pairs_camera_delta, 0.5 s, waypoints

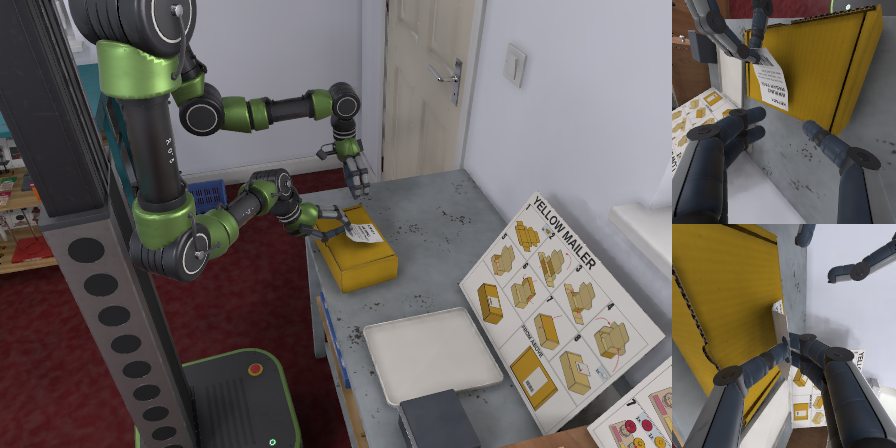R 18 8 1338, 85 16 49, 41 -79 -46, 0, tips 0 -3 143, 12 7 147, -12 7 147. L 57 -84 1411, 25 97 -2, -24 8 97, 40, tips 0 29 146, 12 -28 147, -12 -28 146. Base. Camera 977, -3 -77 -63

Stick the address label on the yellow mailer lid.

R: position x=-10 y=+16 z=+10 rotation rx=-3.7 ry=-7.4 rz=+9.2 thumb thumb_x=+0 thumb_y=+11 thumb_z=-4 index index_x=+0 index_y=-25 index_z=-16 middle middle_x=+0 middle_y=-27 middle_z=-18 | L: position x=+0 y=+0 z=+0 rotation rx=+0.0 ry=+0.0 rz=+0.0 grip=+1 thumb thumb_x=+0 thumb_y=+0 thumb_z=+0 index index_x=+0 index_y=+0 index_z=+0 middle middle_x=+0 middle_y=+0 middle_z=+0
